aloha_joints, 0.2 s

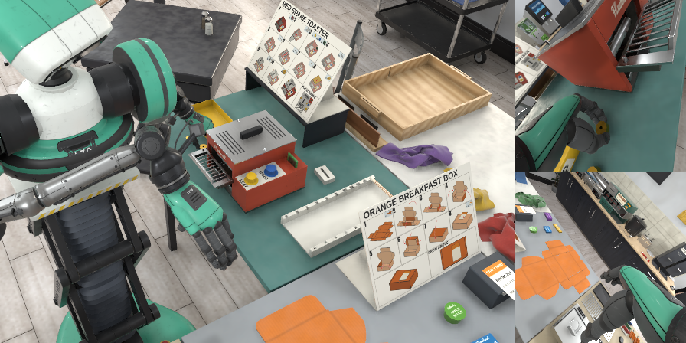R joints 98 14 -75 91 -113 86 -125, 482 87 520, 0 0 -100, 94 34 0, 96, tips 15 -12 123, 21 106 124, 4 106 125, -13 107 122, -28 104 102. L joints -16 2 139 67 46 -86 -98, -260 516 23, 1 -1 -100, -68 -74 0, 19, tips 16 -31 125, 24 -63 126, 6 -65 126, -10 -43 56, -22 -42 51. Torso joints 404. Base. Camera 1061 -251 1320, -58 45 -68, 58 81 4
[-0.279, 0.044, 2.423, 1.169, 0.802, -1.494, -1.707, 0.19, 0.016, -0.031, 0.125, 0.024, -0.063, 0.126, 0.006, -0.065, 0.126, -0.010, -0.043, 0.056, -0.022, -0.042, 0.051, 1.710, 0.243, -1.301, 1.583, -1.979, 1.509, -2.174, 1.00, 0.015, -0.012, 0.123, 0.021, 0.106, 0.124, 0.004, 0.106, 0.125, -0.013, 0.107, 0.122, -0.028, 0.104, 0.102, 0.404, 0.000, 0.000, 0.000]

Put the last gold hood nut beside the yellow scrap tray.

[-0.287, 0.035, 2.404, 1.150, 0.820, -1.467, -1.714, 0.04, 0.016, -0.046, 0.120, 0.023, -0.056, 0.124, 0.006, -0.057, 0.123, -0.010, -0.043, 0.056, -0.021, -0.041, 0.051, 1.711, 0.243, -1.301, 1.584, -1.979, 1.510, -2.173, 1.00, 0.015, -0.012, 0.123, 0.021, 0.106, 0.124, 0.004, 0.106, 0.125, -0.013, 0.107, 0.122, -0.028, 0.104, 0.102, 0.404, 0.000, 0.000, 0.000]
